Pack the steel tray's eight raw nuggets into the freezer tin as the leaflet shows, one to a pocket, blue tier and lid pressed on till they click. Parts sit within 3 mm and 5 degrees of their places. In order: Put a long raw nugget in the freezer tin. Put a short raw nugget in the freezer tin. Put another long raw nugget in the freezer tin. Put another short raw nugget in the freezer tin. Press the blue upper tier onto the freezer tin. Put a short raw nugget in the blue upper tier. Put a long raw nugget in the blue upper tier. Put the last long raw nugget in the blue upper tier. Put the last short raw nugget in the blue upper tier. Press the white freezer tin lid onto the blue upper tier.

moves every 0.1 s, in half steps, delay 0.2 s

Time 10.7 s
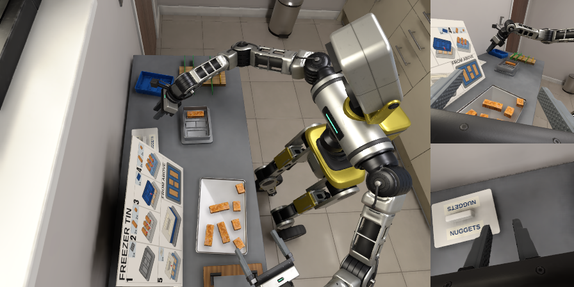C561 R457735413444582494490500599031e541697464 L544702288455507589589508544110e628726270

R498502496 B500500538
B501500526
hold
R500500504 L498500502
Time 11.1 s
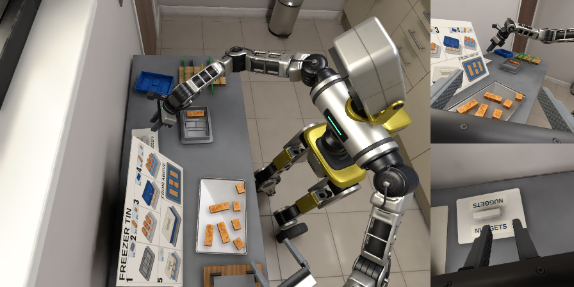C561 R455735395444582488479500598031e533697454 L555702279446507584584508553110e640726270

hold
hold
hold
hold
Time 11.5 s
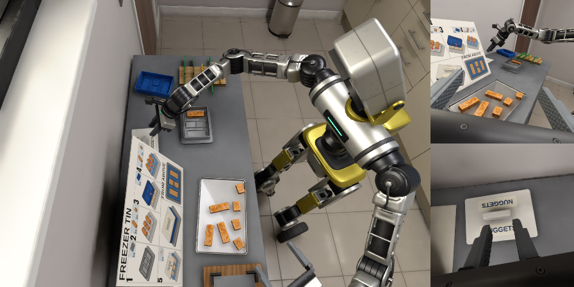C561 R455735394444582488479500598031e533697454 L555702279446507584584508554110e640726270

hold
R515502491500492500500
R530504480500484500500
R546504471500474500500
R559506462502468500500
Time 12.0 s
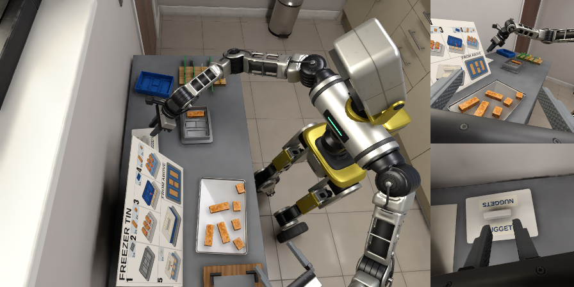C561 R457735393445582485475500597031e534698456 L555702278446507584584508554110e640726270

R565508459502464498500
R567508457500464498500
R567508459500464500500
R567508459502464498500
